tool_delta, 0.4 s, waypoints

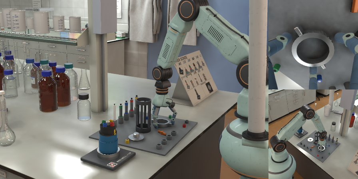R 138 621 1609, 1 100 0, -100 1 1, 93, tips 0 -55 147, 47 27 147, -47 27 147. Base. Camera 1446, 0 27 96, 100 -1 0

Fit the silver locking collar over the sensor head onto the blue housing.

R500500500500500502486t500508500i494496500m506497500 B500500500
